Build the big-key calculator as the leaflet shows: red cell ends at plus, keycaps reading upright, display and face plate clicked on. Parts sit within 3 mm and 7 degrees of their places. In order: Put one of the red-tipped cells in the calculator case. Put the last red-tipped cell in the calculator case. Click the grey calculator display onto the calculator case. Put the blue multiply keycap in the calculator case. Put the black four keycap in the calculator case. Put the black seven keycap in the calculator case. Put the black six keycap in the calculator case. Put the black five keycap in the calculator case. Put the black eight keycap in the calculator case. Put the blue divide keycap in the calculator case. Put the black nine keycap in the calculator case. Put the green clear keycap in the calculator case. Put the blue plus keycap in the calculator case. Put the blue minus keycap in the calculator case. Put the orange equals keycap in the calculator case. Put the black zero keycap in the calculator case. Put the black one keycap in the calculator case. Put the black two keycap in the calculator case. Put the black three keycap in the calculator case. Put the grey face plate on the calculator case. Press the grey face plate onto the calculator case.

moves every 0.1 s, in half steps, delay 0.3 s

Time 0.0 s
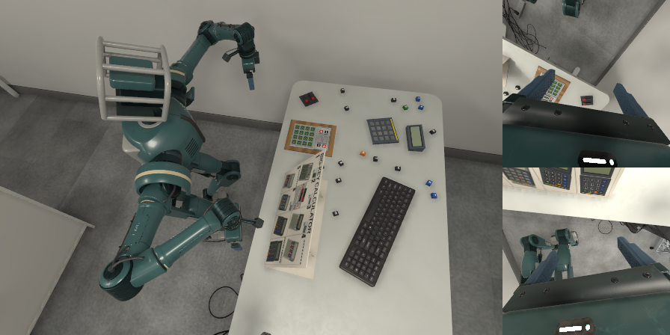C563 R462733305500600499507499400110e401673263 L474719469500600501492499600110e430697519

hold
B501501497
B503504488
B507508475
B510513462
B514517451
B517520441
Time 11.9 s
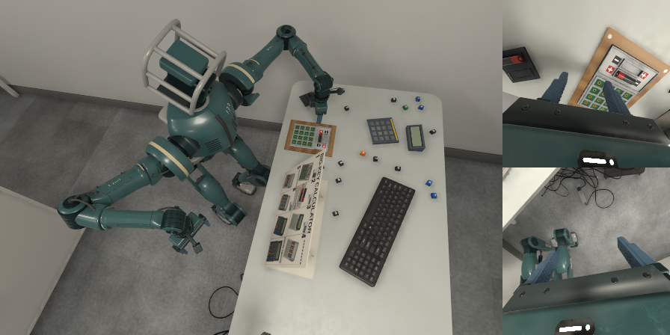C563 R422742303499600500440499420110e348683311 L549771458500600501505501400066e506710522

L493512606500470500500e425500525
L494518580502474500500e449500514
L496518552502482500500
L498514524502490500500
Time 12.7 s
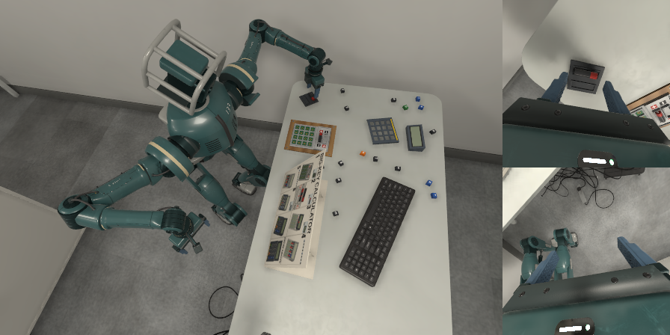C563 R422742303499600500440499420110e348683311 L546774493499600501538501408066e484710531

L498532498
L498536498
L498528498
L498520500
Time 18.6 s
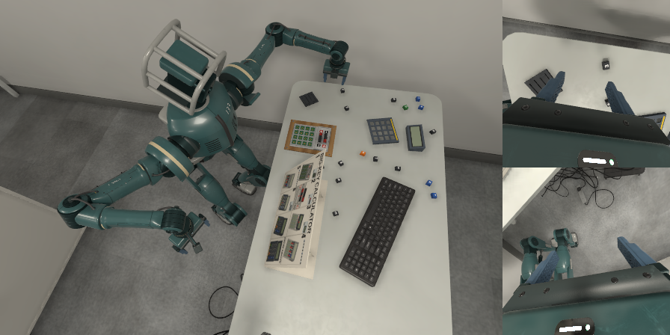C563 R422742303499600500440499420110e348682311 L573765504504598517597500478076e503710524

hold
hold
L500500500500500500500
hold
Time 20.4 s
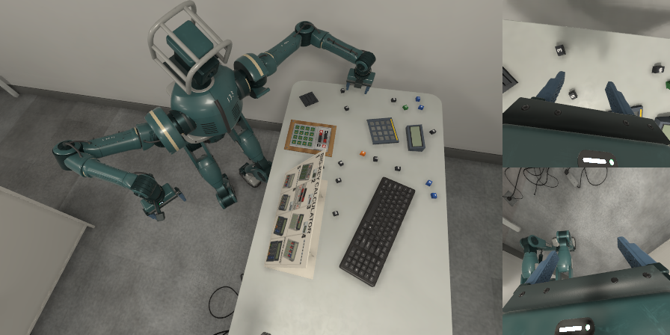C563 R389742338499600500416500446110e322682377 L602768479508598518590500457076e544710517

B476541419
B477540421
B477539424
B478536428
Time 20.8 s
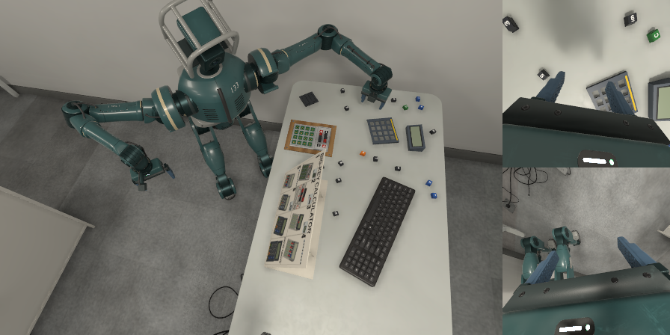C563 R375742368499600500406499467110e318682421 L615768455512598516578500437076e567710506

B479534432
B481531439
B483527446
B486523453
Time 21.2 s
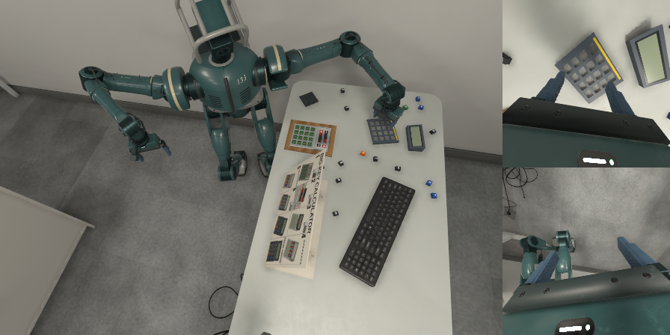C563 R368742398499600500401499488110e324682461 L621768431515598513562500422076e585710491

B488519461
B490515469
B493511478
B496506488
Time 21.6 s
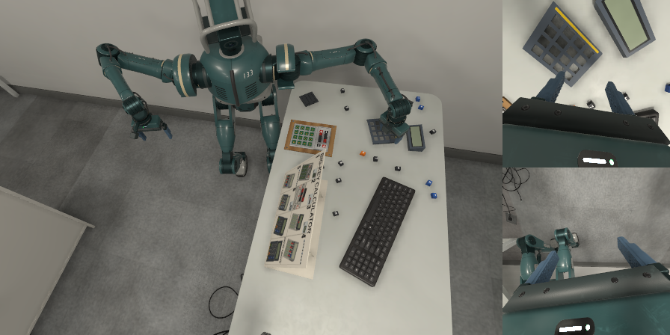C563 R367742419499600500400499503110e332682486 L622768413517598510550500413076e595710479

hold
hold
hold
hold
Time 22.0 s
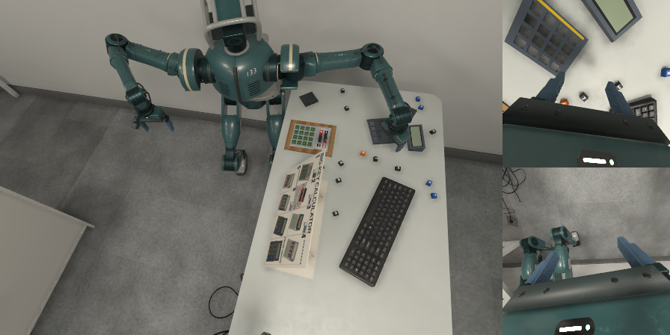C563 R368742427499600500400499509110e335682494 L622768407518598509545500411076e598710475

hold
L511490506500488500500
L524480512500474498500
L551480522502454498500
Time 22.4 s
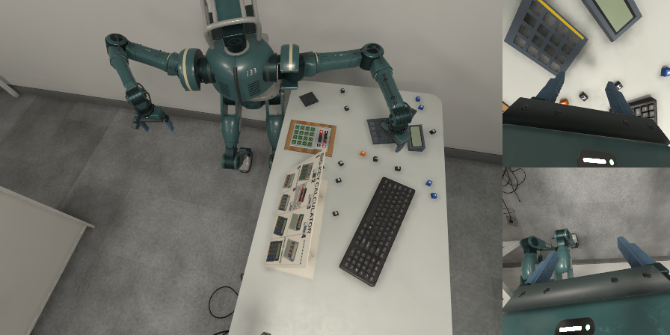C563 R368742426499600501400499509110e335682493 L622768407518598509545500411076e598710475

L576486532503440496500
L595496541503430496500
L602504544503426496500
L596514543505428497500
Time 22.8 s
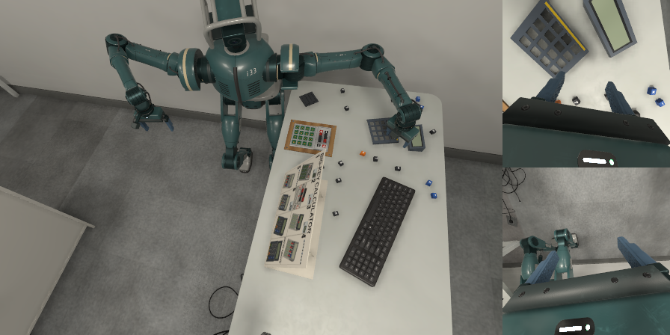C563 R368742426499600501400499509110e335682493 L632764411515598515569500428076e598710473

L583522537505436497500
L559528525503450496500
L534530513501468496500
L513520506500484498500
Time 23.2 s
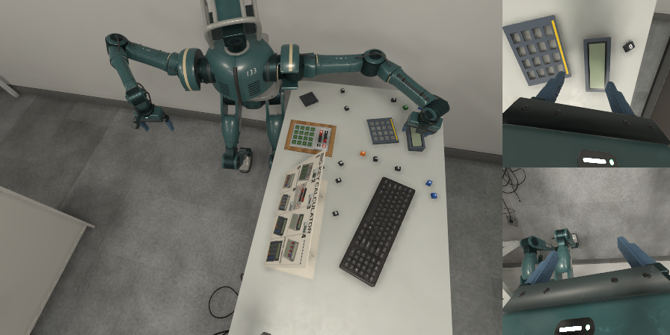C563 R368742426499600501400499509110e335682493 L651767420506597523596501471076e598710462

hold
hold
hold
hold
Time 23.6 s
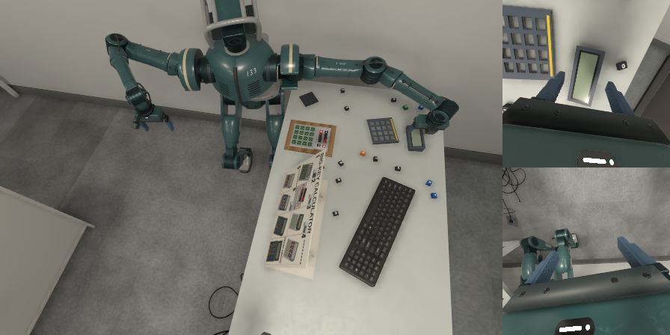C563 R368742426499600501400499509110e335682493 L655771422503597525599500486076e597711457

hold
hold
L500502498
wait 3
L498518502
L498536502
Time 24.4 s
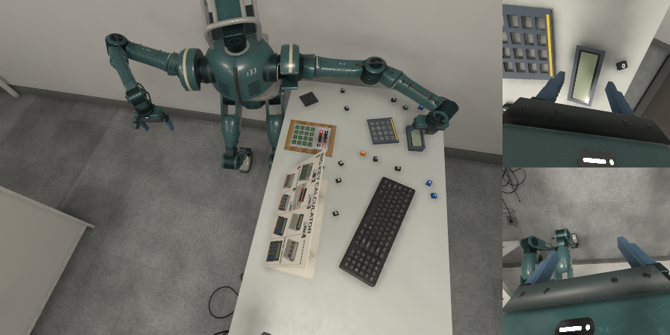C563 R368742426499600501400499509110e335682493 L656771421504597524599500486076e597711457

L499542504500500502500
L500536502
L500530502
L500526500
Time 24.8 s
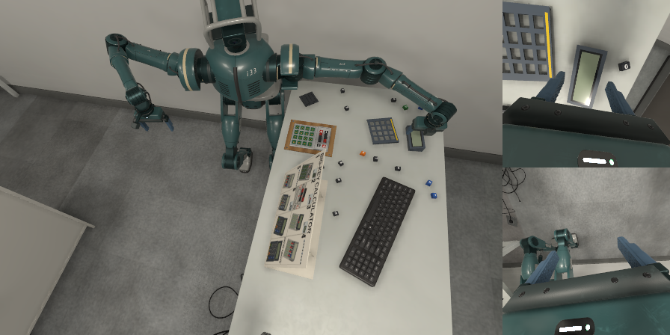C563 R368742426499600501400499509110e335682493 L655776422504597525599500486076e597712456

L500520500
L498512500500500500475
hold
hold
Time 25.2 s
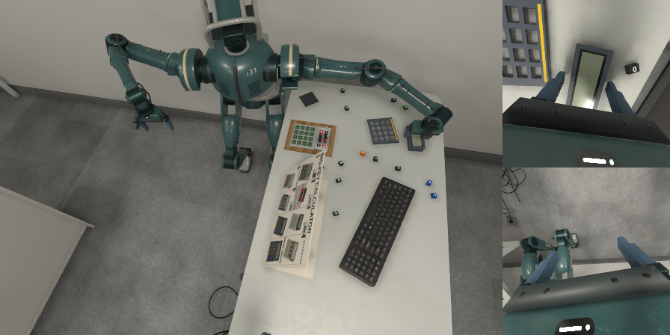C563 R368742426499600501400499509110e335682493 L655782422503597524599501486076e597713454

hold
hold
hold
L500496500500500500492
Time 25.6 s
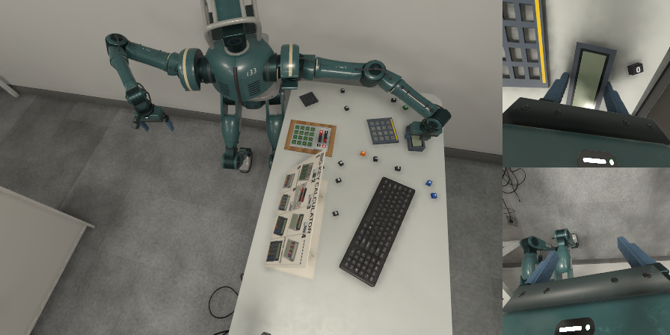C563 R368742426499600501400499509110e335682493 L655783422503597524599501486058e597713454

L496480499
L486462500
L457460501500502500500
L431468503e508488580
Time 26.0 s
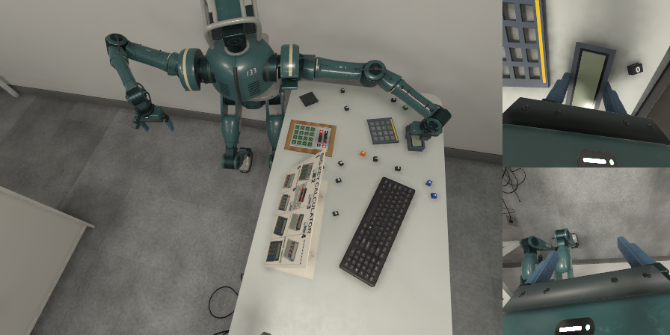C563 R368742426499600501400499509110e335682493 L655781422503597524599501486058e597713455

Re498504500 L408474506500504500500e503496583
L388478507
L370484506500504502500
L363488509502504502500
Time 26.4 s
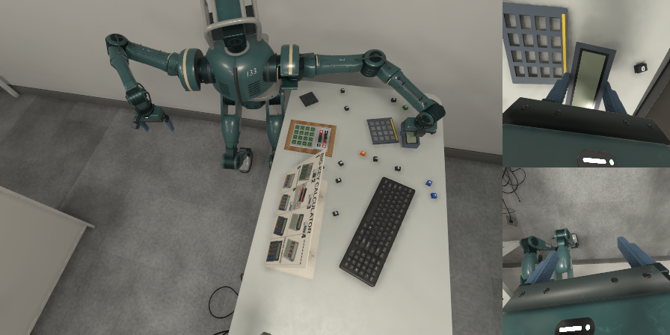C563 R368742426499600501400499509110e335683493 L642774423504597525599499484058e598710470

L361490509502504502500
L361492509e495502534
L361496509501504504500e497506522
L361498509e499506508
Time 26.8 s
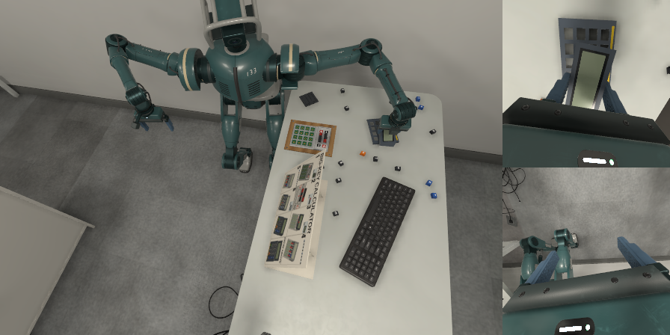C563 R368742426499600501400499509110e335683493 L615771424506597524598498481058e597709484

L361498509502504502500e501502494
L361500509e505502479
L363504507502504502500e508500463
L371508508502504502500e508502449
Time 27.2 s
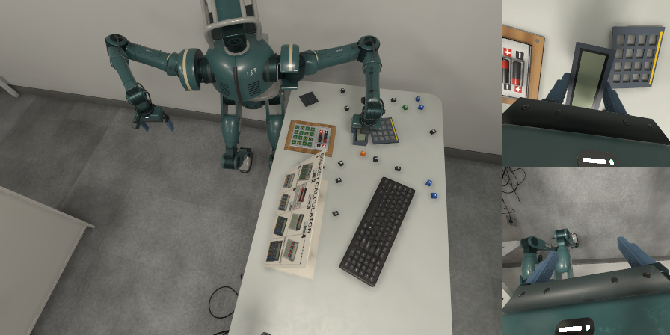C563 R368742426499600501400499509110e335683493 L587770426507597524598499478058e597710486

L385512508502504502500
L416516507
L447516504502502502500
L475510502
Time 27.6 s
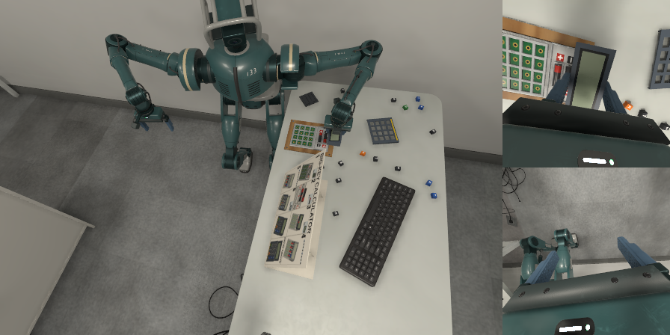C563 R368742426499600501400499509110e335683493 L561771428508597524597498476058e598710476

L492504501
hold
hold
L500514500
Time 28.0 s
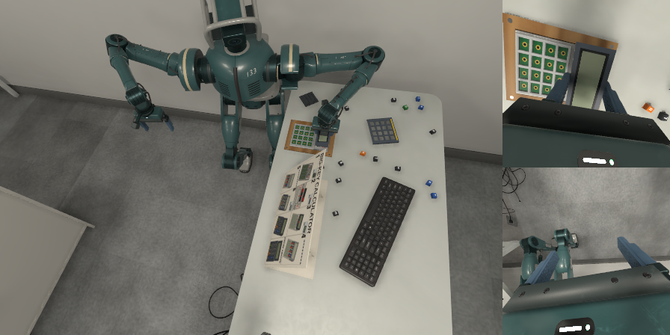C563 R368742426499600501400499509110e335683493 L554773428507597524597499475058e598710471

L500528500
L500530500498498502500
L498524500498498502500
L500516502
L500512500
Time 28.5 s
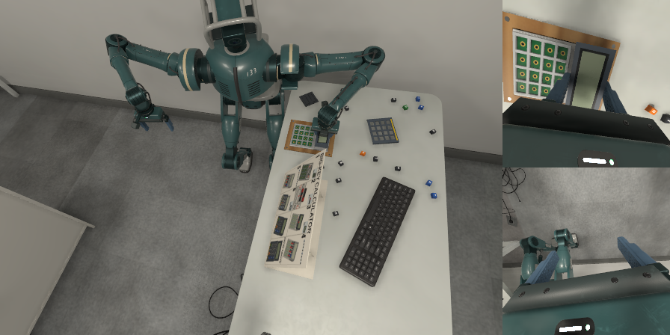C563 R368742426499600501400499509110e335683493 L554777428507597525597499475058e598710470

L500508500
L500508500
hold
hold
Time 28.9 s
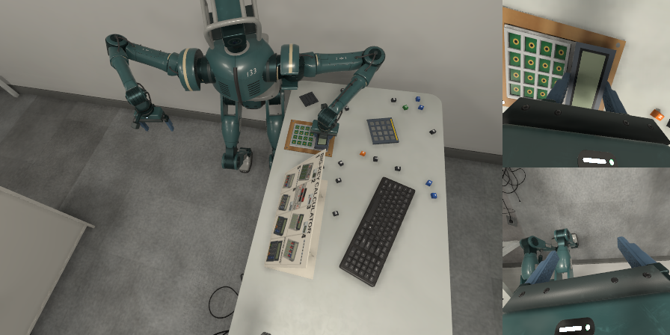C563 R368742426499600501400499509110e335683493 L554781428507597524597499475058e598710470

L500504500
L500502500500500502519
hold
hold
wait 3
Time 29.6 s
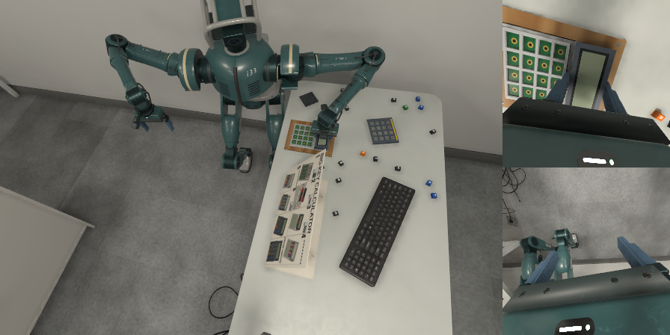C563 R368742426499600501400499509110e335683493 L554781428507597524597499475058e598710470

hold
hold
L500496500
L500482500
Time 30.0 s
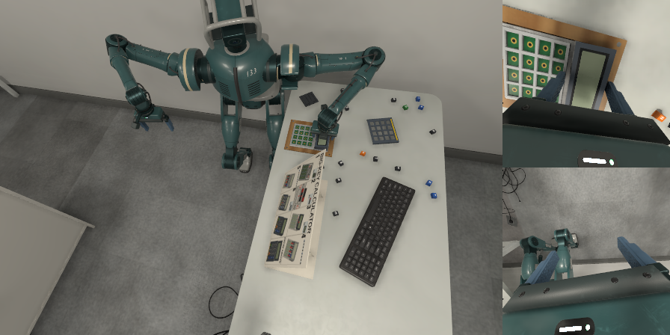C563 R368742426499600501400499509110e335683493 L554781428506597524597500475077e598710470

L500466500
L505456495498496500500
L519456485494490501500
L557466462484476501500
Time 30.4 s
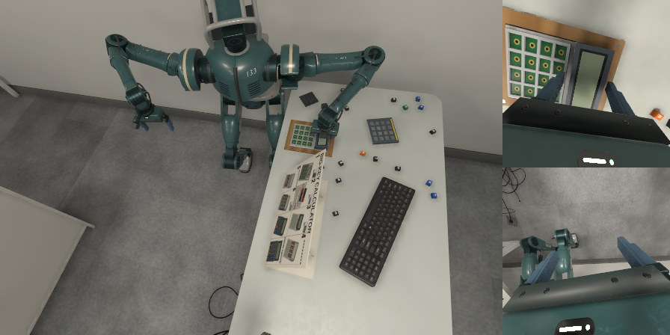C563 R368742426499600501400499509110e335683493 L554777428506597524597500475077e598710471

L592480440475466502460e496506554
Re502494500 L613490427473462502460e493510543
L617494425474464500460e497508522
L617496425474466498468e497502504
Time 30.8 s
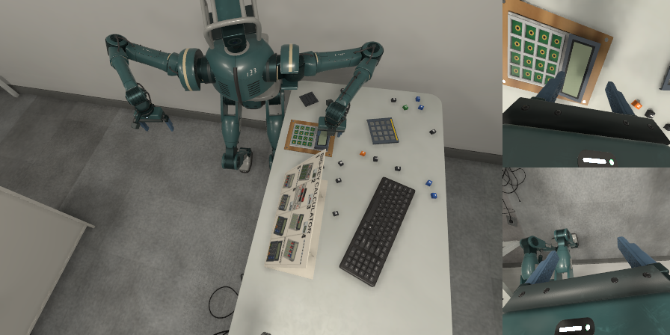C563 R368742426499600501400499509110e335683493 L565770421502599514600499491073e598710480

L619498426476466496500e501504492
L619498424477468494500
L621502424477468492500
L621502426477468490500
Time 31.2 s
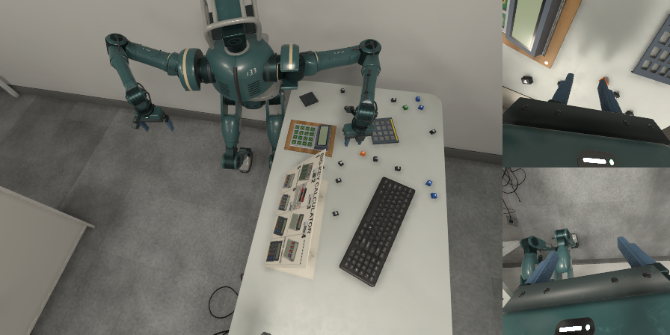C563 R368742426499600501400499509110e335682493 L589769406500600496599500516037e597711482

L621502426477468490500
L621504426478468488500
L623506426478466486500
L623506426478466484500
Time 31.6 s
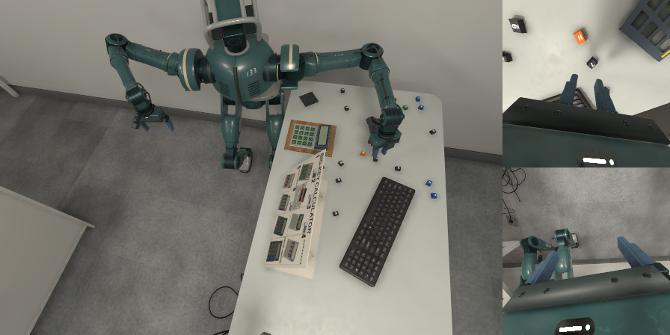C563 R368742426499600501400499509110e335682493 L613769390507598482592500538032e598711474

L623508428478466484500
L618512431478466482500
L607516438481466481500
L580520452484470483500e482506424
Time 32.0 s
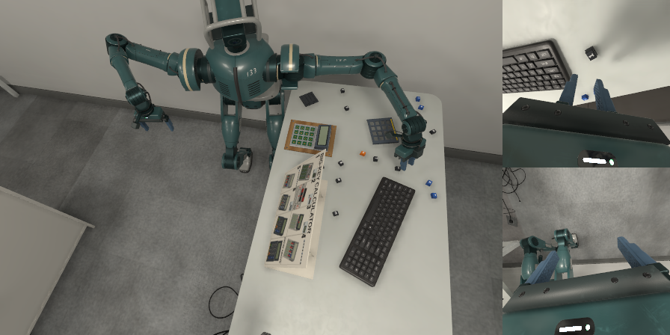C563 R368742426499600501400499509110e335682493 L639770375521593470580501560032e598711460

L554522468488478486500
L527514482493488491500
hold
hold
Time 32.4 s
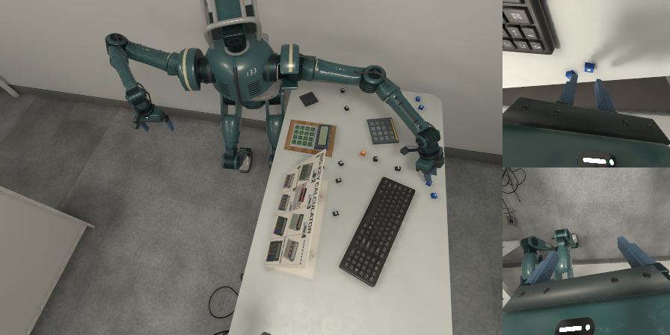C563 R368742426499600501400499509110e335682493 L656774365537586466566501575032e594712444

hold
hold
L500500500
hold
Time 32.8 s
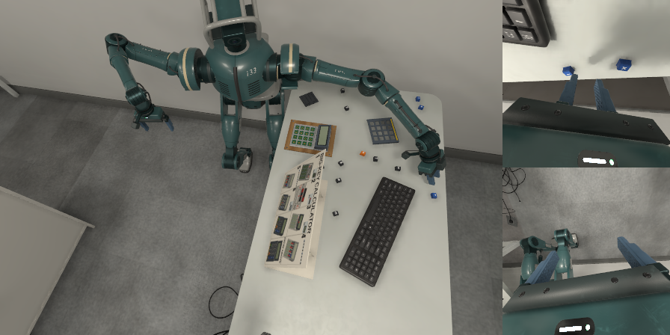C563 R368742426499600501400499509110e335682493 L657775364539586466565500576032e593713443

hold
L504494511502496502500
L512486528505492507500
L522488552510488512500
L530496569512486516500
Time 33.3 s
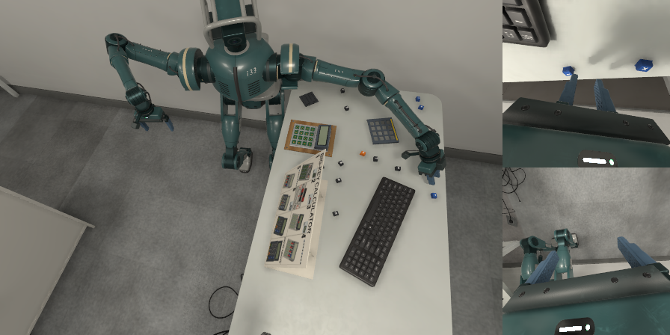C563 R368742426499600501400499509110e335682493 L657775365539586466565500576032e593713443

L527508563510486516500
L519516547508490511500
L508514524505494507500
hold
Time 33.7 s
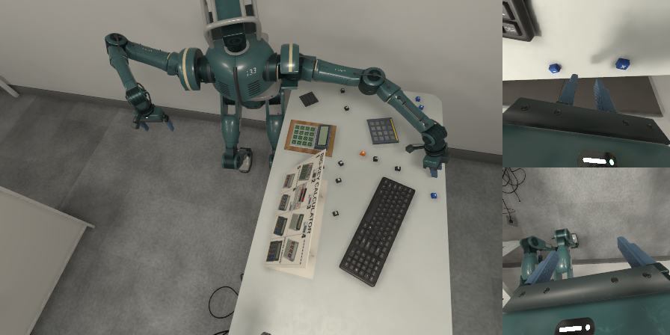C563 R368742426499600501400499509110e335682493 L662773376534591475558501582032e594712444

hold
hold
L505504509
L509508520
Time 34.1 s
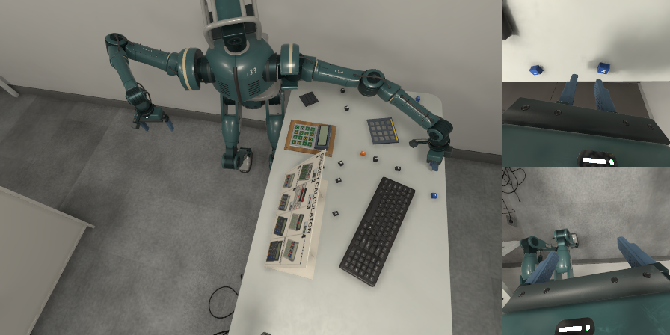C563 R368742426499600501400499509110e335682493 L664775380531593479555501584032e593713443

L512510526502500500500
L510512526
L510516524
L509518522500502500500
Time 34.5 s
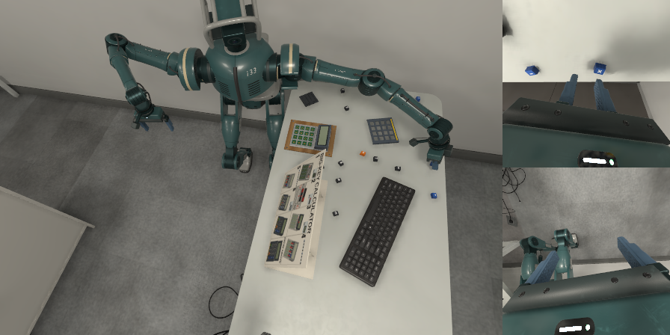C563 R368742426499600501400499509110e335682493 L665776384531593480555500584032e594713444

L506520513
L501520504
L500516498
L500510500
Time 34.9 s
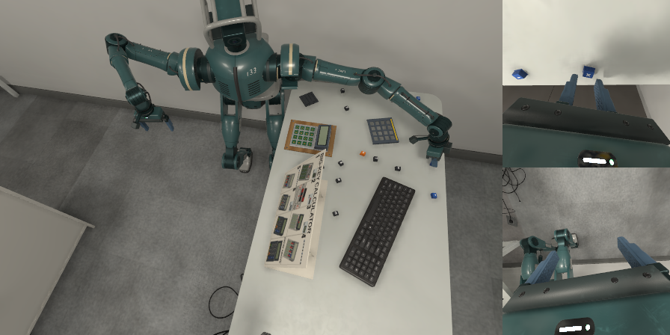C563 R368742426499600501400499509110e335682493 L667780388530593480555500583032e594714446

L498506500
hold
L500500500
L500500500500500500484
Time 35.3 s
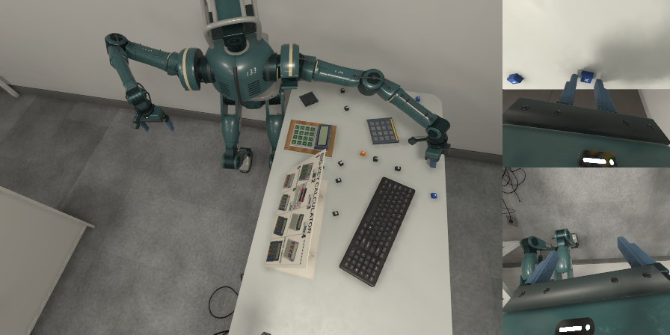C563 R368742426499600501400499509110e335682493 L667782387530593480555500583032e594715445

L500500500
L500500500
hold
hold
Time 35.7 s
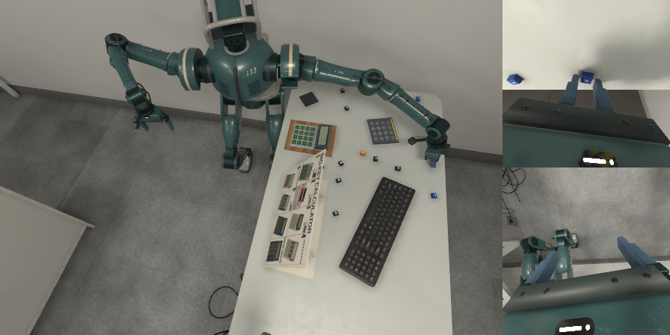C563 R368742426499600501400499509110e335682493 L667783387530593480555500583020e594715446

hold
L498480500500502500500
L490460500500510500500
L463450502502530500500
L435454502504552499500
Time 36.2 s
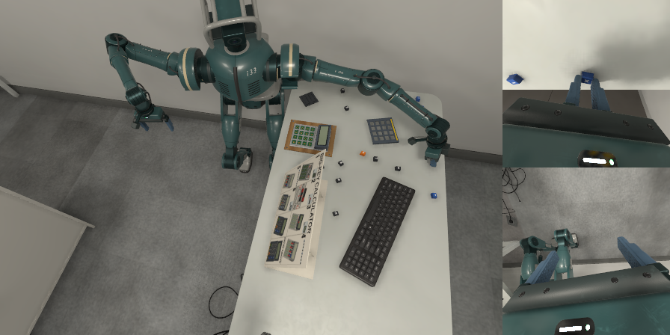C563 R368742426499600501400499509110e335682493 L667781387530593480556500583019e594715446

L408460504506564499500e513488597
Re500504500 L386466506506570499500e507498596
L373472508504572499500e501504587
L367478509504572499500
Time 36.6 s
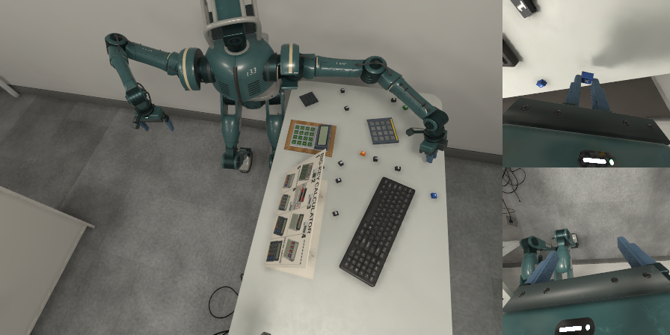C563 R368742426499600501400499509110e335682493 L655772388524593473579497561019e598710462

L369484512505568497500
L369484512505566497500
L367486511503566496500
L367488511503566496500e493504531
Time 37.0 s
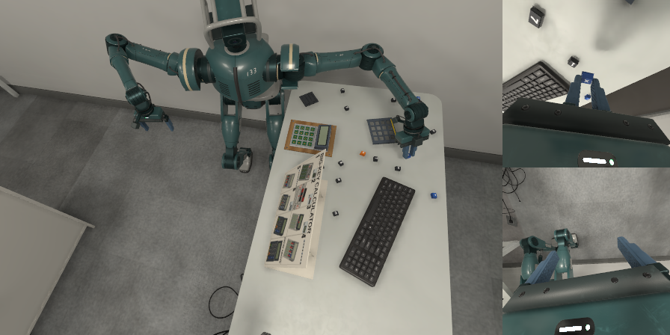C563 R368742426499600501400499509110e335682493 L629766390512594467598493516019e598711479

L367490511503564496500e495508521
L366492513502562498500
L366492513500564498500
L368494514501564496500
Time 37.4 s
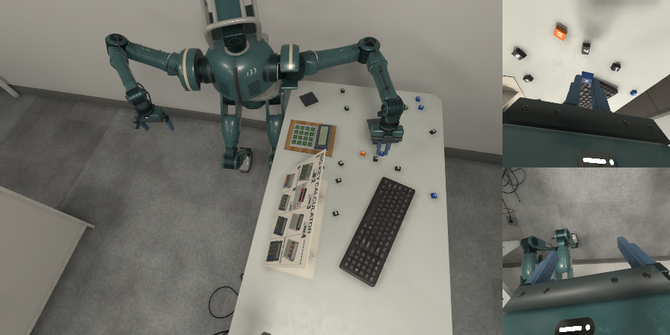C563 R368742426499600501400499509110e335683493 L602764393500594466595489470019e597711486

L368494514499562496500
L366496513498562498500e503502478
L368496514498564498500e507506467
L368496514498564498500e507504453
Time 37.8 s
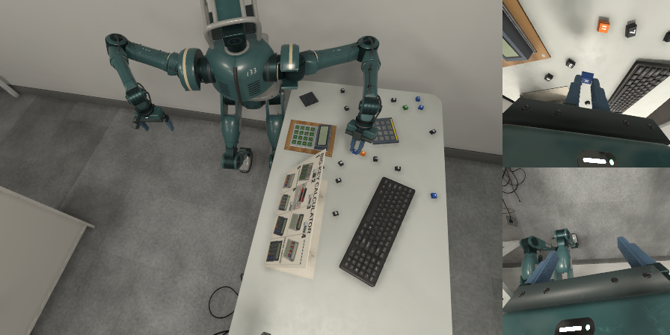C563 R368742426499600501400499509110e335682493 L575762396489594468572486432019e596710486

L368496516496564497500
L370496518496564497500
L370498518496564497500
L370500516496566499500
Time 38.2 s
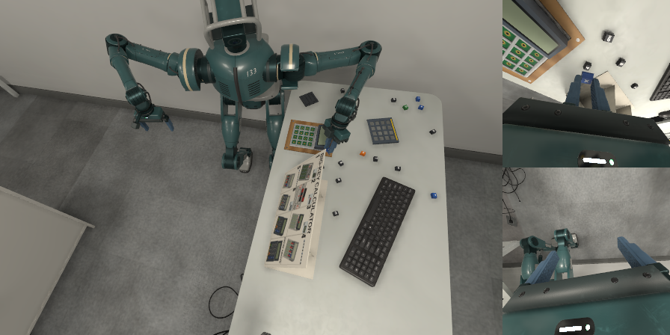C563 R368742426499600501400499509110e335682493 L547761399478594474534482408019e598711477

L370500516494568499500
L372500518494570501500
L380504518494572501500
Re500500502 L392508517494572501500e454496381
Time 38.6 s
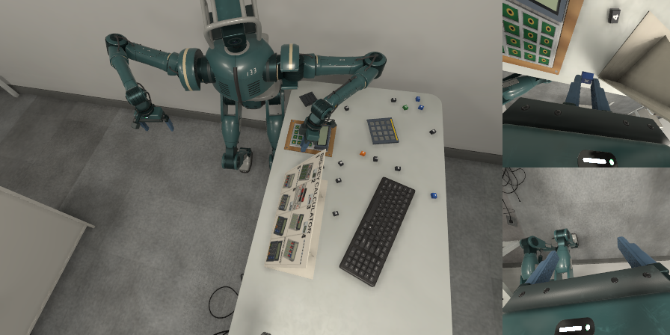C563 R368742426499600501400499509110e335682493 L520761403470594484487479403019e597710456

L417512511494560501500e456496406
L448514508496544501500e472500443
L477510504498524502500
L494504501
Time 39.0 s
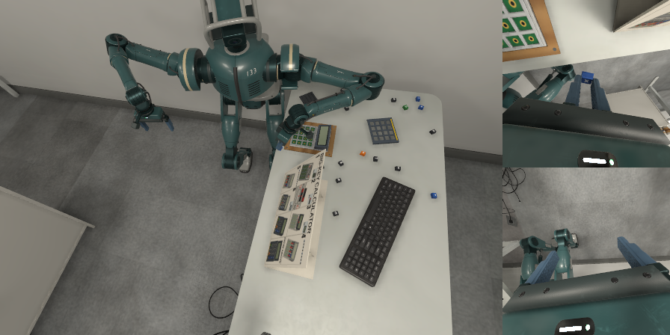C563 R368742426499600501400499509110e335682493 L498762406465594496442476422019e588710432

hold
hold
hold
hold
hold
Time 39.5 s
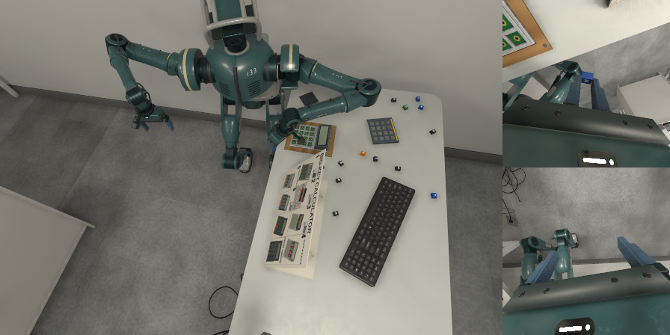C563 R368742426499600501400499509110e335682493 L495764407464593499435474429019e586710428

L502498500
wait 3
B500500502
B502499512
B504498529
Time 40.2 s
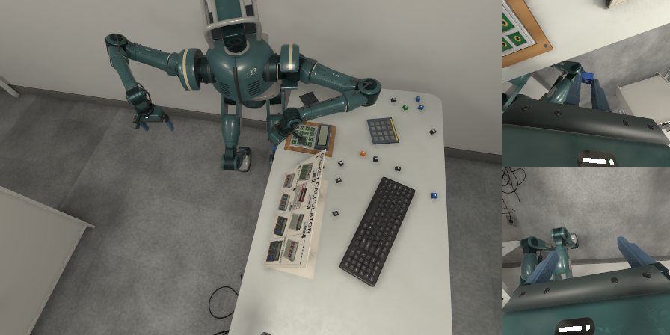C563 R368742426499600501400499509110e335682493 L495764407464593499435474429019e586710429

B507496546
B509496559
B510495566
B510495567
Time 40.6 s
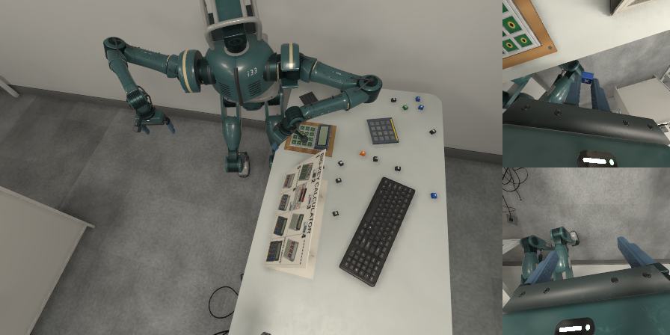C563 R372742418499600500400499501110e334682482 L500764408464593497440474424019e589710436

B509496562
B507497552
B505498538
B503498519
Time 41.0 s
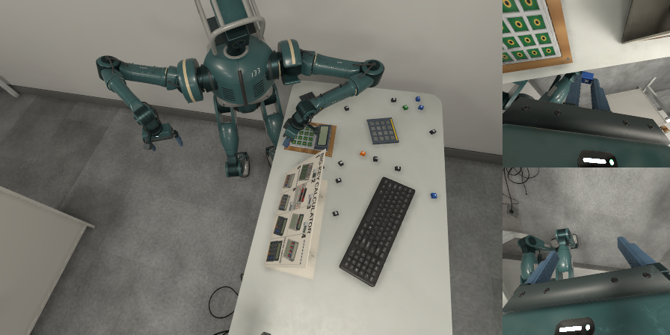C563 R384742398499600501402499482110e335682454 L512763412466593490456474414019e595710457

B501499511
B499499520
B498499539
B498499555
